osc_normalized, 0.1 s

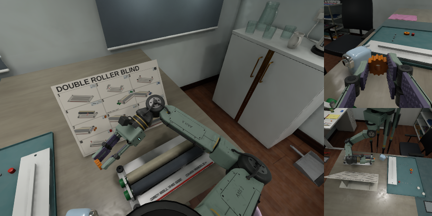R 467 195 882, -72 63 -28, 66 75 0, 29. Base. Head 2 45. Camera 237 3 1347, 71 2 -70, 3 -100 0

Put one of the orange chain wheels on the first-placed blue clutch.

[0.000, 0.000, 0.000, 0.000, 0.000, 0.000, 1.00, 0.028, -0.054, -0.037, 0.000, 0.000]
